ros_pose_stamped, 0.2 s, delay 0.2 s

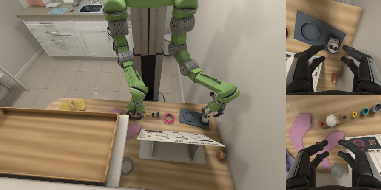R 513 -118 966, 1 -16 -99, 25 96 -15, 26, tips 18 -21 146, 18 21 147, -18 21 146, -18 -21 146. L 506 383 922, -1 1 -100, -5 100 1, 46, tips 18 31 147, 18 -31 146, -18 -31 147, -18 31 147. Base. Camera 895 -57 1706, -59 -1 -81, 3 100 -3
right_pose: {position: {x: 0.5133, y: -0.1178, z: 0.9661}, orientation: {x: 0.125, y: 0.989, z: -0.077, w: 0.016}}
right_gripper: {position: 0.0258}
right_thumb: {thumb_x: 0.0181, thumb_y: -0.0206, thumb_z: 0.1462}
right_index: {index_x: 0.0184, index_y: 0.0211, index_z: 0.1465}
right_middle: {middle_x: -0.0184, middle_y: 0.0207, middle_z: 0.1463}
right_ring: {ring_x: -0.0184, ring_y: -0.0209, ring_z: 0.1464}
left_pose: {position: {x: 0.5062, y: 0.3826, z: 0.9223}, orientation: {x: 0.025, y: -1.000, z: -0.006, w: 0.006}}
left_gripper: {position: 0.0457}
left_thumb: {thumb_x: 0.0183, thumb_y: 0.0310, thumb_z: 0.1468}
left_index: {index_x: 0.0184, index_y: -0.0307, index_z: 0.1462}
left_middle: {middle_x: -0.0184, middle_y: -0.0307, middle_z: 0.1466}
left_ring: {ring_x: -0.0184, ring_y: 0.0306, ring_z: 0.1467}
base: {forward: 0.0000, left: 0.0000, turn_left: 0.000}

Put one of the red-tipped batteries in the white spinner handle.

right_pose: {position: {x: 0.4622, y: -0.1818, z: 0.9135}, orientation: {x: 0.370, y: 0.926, z: -0.037, w: 0.062}}
right_gripper: {position: 0.0260}
right_thumb: {thumb_x: 0.0181, thumb_y: -0.0207, thumb_z: 0.1462}
right_index: {index_x: 0.0184, index_y: 0.0208, index_z: 0.1458}
right_middle: {middle_x: -0.0184, middle_y: 0.0208, middle_z: 0.1463}
right_ring: {ring_x: -0.0184, ring_y: -0.0210, ring_z: 0.1463}
left_pose: {position: {x: 0.5053, y: 0.3820, z: 0.9232}, orientation: {x: 0.025, y: -1.000, z: -0.006, w: 0.005}}
left_gripper: {position: 0.0458}
left_thumb: {thumb_x: 0.0184, thumb_y: 0.0314, thumb_z: 0.1466}
left_index: {index_x: 0.0184, index_y: -0.0312, index_z: 0.1464}
left_middle: {middle_x: -0.0184, middle_y: -0.0310, middle_z: 0.1466}
left_ring: {ring_x: -0.0184, ring_y: 0.0315, ring_z: 0.1469}
base: {forward: 0.0001, left: 0.0000, turn_left: 0.000}
